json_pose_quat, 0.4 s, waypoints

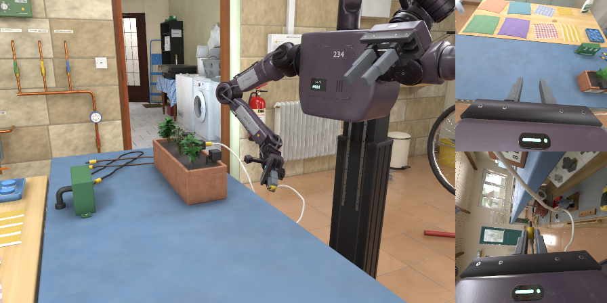R 286 -75 800, 65 73 -21, 10 -36 -93, 13. L 493 332 1181, 74 -19 -65, -25 -97 0, 34. Base. Camera 1086 699 1222, -60 -76 -27, -79 62 0
{"right": {"position": [0.286, -0.075, 0.800], "rotation": [0.544, -0.762, 0.159, -0.313], "gripper": 0.013}, "left": {"position": [0.493, 0.332, 1.181], "rotation": [0.052, 0.900, -0.115, 0.417], "gripper": 0.034}, "base": [0.000, 0.000, 0.000]}

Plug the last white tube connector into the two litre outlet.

{"right": {"position": [0.371, 0.029, 0.894], "rotation": [0.527, -0.742, -0.001, -0.414], "gripper": 0.000}, "left": {"position": [0.493, 0.332, 1.180]}}
